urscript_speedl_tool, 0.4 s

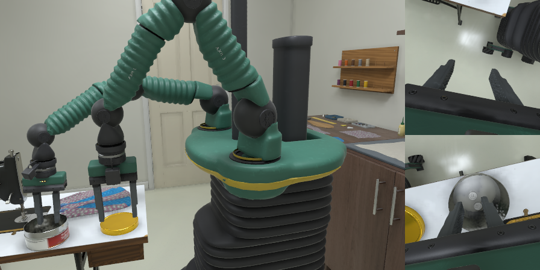R -486 446 846, -4 100 -3, -97 -5 -22, 36. L -226 363 706, -1 100 6, 97 0 23, 70. Base. Camera 520, -1 23 97, 100 3 0

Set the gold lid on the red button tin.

speedl(in_tool([-0.098, -0.169, -0.039, 0.03, 0.27, 0.02]), a=5) # right
rq_move(137) # right
speedl(in_tool([0.138, -0.017, 0.088, -0.01, 0.31, 0.01]), a=5) # left
rq_move(94) # left
set_base([0.000, 0.000, 0.000])
